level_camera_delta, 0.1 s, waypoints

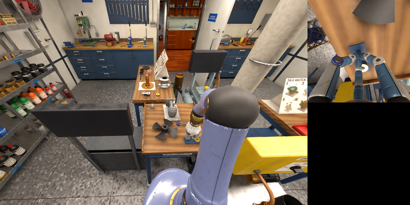R 236 640 383, 0 100 0, 69 0 73, 0, tips 0 -7 146, 6 4 146, -7 4 146. Base. Camera 683, 0 66 76, 100 0 0

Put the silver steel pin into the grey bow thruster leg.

R500483500500500500500t500512493i484491489m516491489 B500500500
